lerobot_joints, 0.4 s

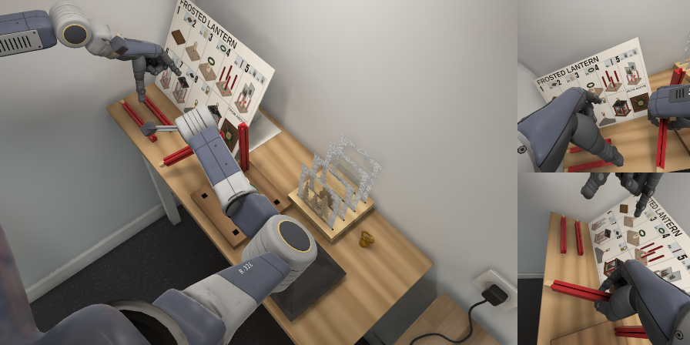R joints -10 56 -74 62 40 -50 28, 480 208 128, -4 6 -100, 68 73 2, 5, tips 15 31 124, 17 58 126, 7 45 63, -10 42 56, -22 42 51. L joints 82 83 -99 100 80 -42 26, 496 329 245, 1 -26 -97, -100 -3 -1, 71, tips 15 12 123, 15 -104 124, 6 -44 74, -10 -40 66, -21 -39 60. Torso joints 691. Base. Camera 138 -306 900, 42 36 -83, 67 -74 1
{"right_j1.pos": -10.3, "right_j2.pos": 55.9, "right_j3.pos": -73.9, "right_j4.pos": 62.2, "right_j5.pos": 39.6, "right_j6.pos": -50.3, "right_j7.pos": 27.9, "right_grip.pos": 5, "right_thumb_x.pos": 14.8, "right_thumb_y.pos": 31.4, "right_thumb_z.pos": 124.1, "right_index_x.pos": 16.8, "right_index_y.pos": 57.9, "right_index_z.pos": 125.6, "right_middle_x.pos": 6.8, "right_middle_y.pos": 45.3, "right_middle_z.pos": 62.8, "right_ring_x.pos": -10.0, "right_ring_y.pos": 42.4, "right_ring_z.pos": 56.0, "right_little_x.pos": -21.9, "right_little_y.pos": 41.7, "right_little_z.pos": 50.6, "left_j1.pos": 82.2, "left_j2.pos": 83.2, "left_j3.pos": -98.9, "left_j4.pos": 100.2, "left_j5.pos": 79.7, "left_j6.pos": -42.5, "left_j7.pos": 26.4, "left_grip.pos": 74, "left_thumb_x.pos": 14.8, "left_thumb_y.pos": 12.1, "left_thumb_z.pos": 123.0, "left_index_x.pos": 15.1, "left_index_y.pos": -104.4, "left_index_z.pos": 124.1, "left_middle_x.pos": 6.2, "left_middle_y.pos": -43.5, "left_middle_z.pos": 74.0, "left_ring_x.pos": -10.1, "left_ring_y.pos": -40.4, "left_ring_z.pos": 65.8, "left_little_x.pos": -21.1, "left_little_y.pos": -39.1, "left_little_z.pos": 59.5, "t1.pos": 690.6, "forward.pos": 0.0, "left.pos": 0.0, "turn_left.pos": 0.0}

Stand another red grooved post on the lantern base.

{"right_j1.pos": -5.6, "right_j2.pos": 59.5, "right_j3.pos": -78.7, "right_j4.pos": 68.8, "right_j5.pos": 48.7, "right_j6.pos": -50.7, "right_j7.pos": 2.6, "right_grip.pos": 0, "right_thumb_x.pos": 19.8, "right_thumb_y.pos": 59.4, "right_thumb_z.pos": 112.1, "right_index_x.pos": 20.8, "right_index_y.pos": 31.1, "right_index_z.pos": 112.3, "right_middle_x.pos": 6.8, "right_middle_y.pos": 44.9, "right_middle_z.pos": 63.1, "right_ring_x.pos": -10.1, "right_ring_y.pos": 43.0, "right_ring_z.pos": 55.9, "right_little_x.pos": -21.4, "right_little_y.pos": 41.2, "right_little_z.pos": 50.9, "left_j1.pos": 82.2, "left_j2.pos": 83.3, "left_j3.pos": -98.8, "left_j4.pos": 100.2, "left_j5.pos": 79.8, "left_j6.pos": -42.6, "left_j7.pos": 26.5, "left_grip.pos": 74, "left_thumb_x.pos": 14.8, "left_thumb_y.pos": 11.6, "left_thumb_z.pos": 123.1, "left_index_x.pos": 15.1, "left_index_y.pos": -105.7, "left_index_z.pos": 124.0, "left_middle_x.pos": 6.2, "left_middle_y.pos": -43.6, "left_middle_z.pos": 73.9, "left_ring_x.pos": -10.2, "left_ring_y.pos": -40.5, "left_ring_z.pos": 65.7, "left_little_x.pos": -21.6, "left_little_y.pos": -39.1, "left_little_z.pos": 59.8, "t1.pos": 689.7, "forward.pos": 0.0, "left.pos": -0.1, "turn_left.pos": 0.0}
